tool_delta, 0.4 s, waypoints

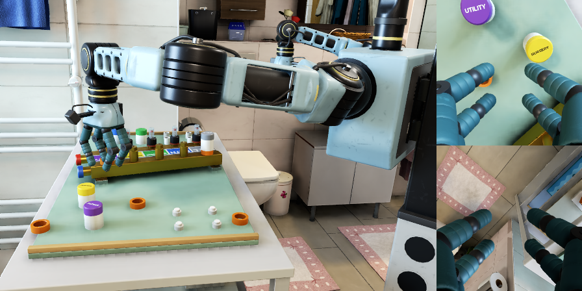R 236 244 1375, 0 100 0, -62 0 -79, 34, tips 18 -25 131, 19 25 131, -19 25 131, -19 -24 131. L -239 306 803, -2 100 -1, -84 -1 54, 29, tips 19 23 131, 19 -23 131, -19 -22 131, -19 22 131. Base. Camera 432, 1 31 95, 100 -4 0

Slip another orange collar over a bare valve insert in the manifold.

R500500500500500500499t500500500i500500500m500500500r500500500 L454450546501499500501t500499500i500500500m500500500r500500500 B500500500
